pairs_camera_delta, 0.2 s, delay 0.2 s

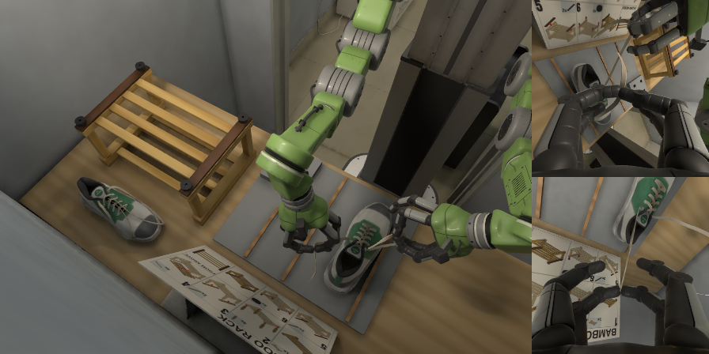R 104 140 796, 29 67 68, 95 -13 -27, 42, tips 18 -27 140, 18 31 147, -18 7 132, -18 -7 132. L 260 108 758, -61 11 78, -38 -91 -17, 0, tips 17 4 129, 18 -6 133, -18 -31 147, -18 38 146. Base. Camera 1024, -4 -49 -87

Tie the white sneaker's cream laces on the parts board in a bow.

R: position x=-29 y=-10 z=+22 rotation rx=-21.7 ry=-10.9 rz=-16.1 grip=-1 thumb thumb_x=+0 thumb_y=+0 thumb_z=+0 index index_x=+0 index_y=-1 index_z=-1 middle middle_x=+0 middle_y=-2 middle_z=-1 ring ring_x=+0 ring_y=+2 ring_z=-2 | L: position x=+27 y=-46 z=-6 rotation rx=+9.0 ry=-11.6 rz=+5.4 thumb thumb_x=+1 thumb_y=-16 thumb_z=-13 index index_x=+0 index_y=+29 index_z=-26 middle middle_x=+0 middle_y=+0 middle_z=+0 ring ring_x=+0 ring_y=-1 ring_z=+0 | base forward=+0 left=+0 turn_left=+0.0
